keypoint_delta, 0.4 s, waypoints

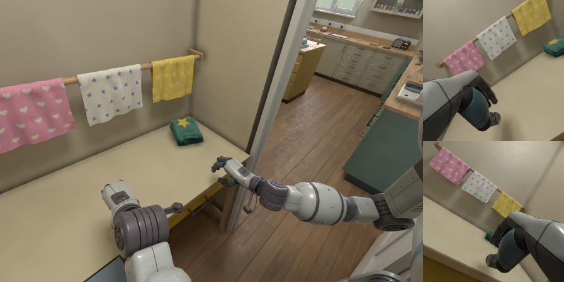R 107 646 608, -44 76 49, -50 -66 57, 28, tips 22 34 153, 30 82 155, 6 83 155. L -203 569 363, -24 94 25, 65 35 -68, 23, tips 21 -37 153, 29 -80 155, 6 -80 154. Base. Camera 1526, 7 61 79, 99 -12 0

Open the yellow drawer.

R514580424468477518469458508t500500500i500500500m500500500 L500501500497499502503502496t500500500m500500500 B500500500
